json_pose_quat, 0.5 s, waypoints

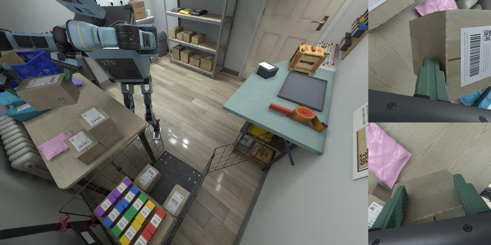R 475 -342 1096, -18 -11 -98, -93 -30 20, 66. L 400 -136 1107, 35 -36 -86, 2 -92 40, 0. Base. Camera 1020 499 1490, -64 -2 -77, -1 100 -2
{"right": {"position": [0.475, -0.342, 1.096], "rotation": [0.099, 0.804, -0.585, -0.039], "gripper": 0.066}, "left": {"position": [0.400, -0.136, 1.107], "rotation": [0.197, 0.964, 0.046, 0.171], "gripper": 0.000}, "base": [0.000, 0.000, 0.000]}

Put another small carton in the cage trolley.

{"right": {"position": [0.474, -0.338, 1.096], "rotation": [0.099, 0.805, -0.584, -0.037]}, "left": {"position": [0.400, -0.140, 1.110], "rotation": [0.205, 0.962, 0.043, 0.174]}, "base": [0.004, 0.005, 0.013]}
